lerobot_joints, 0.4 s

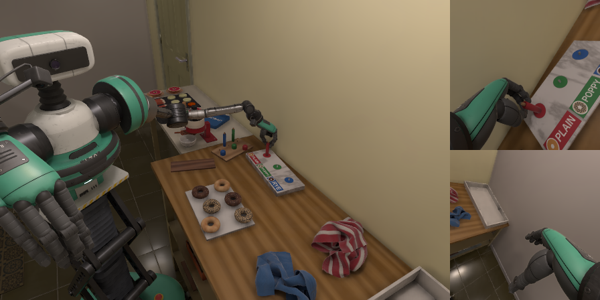R joints -5 132 36 100 117 -71 33, 447 -261 538, 0 0 -100, 100 0 0, 96, tips 15 -12 123, 21 106 124, 4 106 125, -13 107 122, -28 104 102. L joints -7 55 37 63 54 -57 -13, 340 758 91, 0 3 -100, -85 -52 -1, 0, tips 6 -41 121, 24 -59 125, 5 -53 123, -11 -43 56, -22 -42 51. Torso joints 372. Base. Camera 785 -367 841, -44 71 -55, 85 53 0
{"right_j1.pos": -5.3, "right_j2.pos": 131.7, "right_j3.pos": 35.9, "right_j4.pos": 100.3, "right_j5.pos": 117.0, "right_j6.pos": -70.9, "right_j7.pos": 33.2, "right_grip.pos": 100, "right_thumb_x.pos": 14.9, "right_thumb_y.pos": -12.0, "right_thumb_z.pos": 123.1, "right_index_x.pos": 21.1, "right_index_y.pos": 105.6, "right_index_z.pos": 124.2, "right_middle_x.pos": 3.9, "right_middle_y.pos": 106.3, "right_middle_z.pos": 125.3, "right_ring_x.pos": -12.6, "right_ring_y.pos": 106.7, "right_ring_z.pos": 121.6, "right_little_x.pos": -28.2, "right_little_y.pos": 104.3, "right_little_z.pos": 102.2, "left_j1.pos": -7.2, "left_j2.pos": 55.1, "left_j3.pos": 36.8, "left_j4.pos": 63.2, "left_j5.pos": 54.4, "left_j6.pos": -57.0, "left_j7.pos": -13.4, "left_grip.pos": 0, "left_thumb_x.pos": 6.4, "left_thumb_y.pos": -41.4, "left_thumb_z.pos": 121.1, "left_index_x.pos": 24.4, "left_index_y.pos": -59.4, "left_index_z.pos": 124.8, "left_middle_x.pos": 5.4, "left_middle_y.pos": -53.1, "left_middle_z.pos": 122.6, "left_ring_x.pos": -10.5, "left_ring_y.pos": -42.5, "left_ring_z.pos": 55.8, "left_little_x.pos": -22.0, "left_little_y.pos": -41.7, "left_little_z.pos": 50.6, "t1.pos": 372.2, "forward.pos": 0.0, "left.pos": 0.0, "turn_left.pos": 0.0}

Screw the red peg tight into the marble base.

{"right_j1.pos": -5.5, "right_j2.pos": 131.7, "right_j3.pos": 35.8, "right_j4.pos": 100.1, "right_j5.pos": 117.0, "right_j6.pos": -70.8, "right_j7.pos": 33.1, "right_grip.pos": 100, "right_thumb_x.pos": 14.9, "right_thumb_y.pos": -12.0, "right_thumb_z.pos": 123.1, "right_index_x.pos": 21.1, "right_index_y.pos": 105.6, "right_index_z.pos": 124.3, "right_middle_x.pos": 3.9, "right_middle_y.pos": 106.3, "right_middle_z.pos": 125.3, "right_ring_x.pos": -12.6, "right_ring_y.pos": 106.7, "right_ring_z.pos": 121.6, "right_little_x.pos": -28.2, "right_little_y.pos": 104.3, "right_little_z.pos": 102.2, "left_j1.pos": 3.1, "left_j2.pos": 59.5, "left_j3.pos": 31.3, "left_j4.pos": 48.6, "left_j5.pos": 70.4, "left_j6.pos": -63.3, "left_j7.pos": -45.7, "left_grip.pos": 0, "left_thumb_x.pos": 17.8, "left_thumb_y.pos": -56.2, "left_thumb_z.pos": 116.5, "left_index_x.pos": 21.1, "left_index_y.pos": -45.4, "left_index_z.pos": 119.8, "left_middle_x.pos": 5.5, "left_middle_y.pos": -49.5, "left_middle_z.pos": 121.2, "left_ring_x.pos": -10.8, "left_ring_y.pos": -42.8, "left_ring_z.pos": 55.7, "left_little_x.pos": -21.6, "left_little_y.pos": -41.7, "left_little_z.pos": 50.4, "t1.pos": 372.3, "forward.pos": 0.0, "left.pos": 0.0, "turn_left.pos": 0.0}
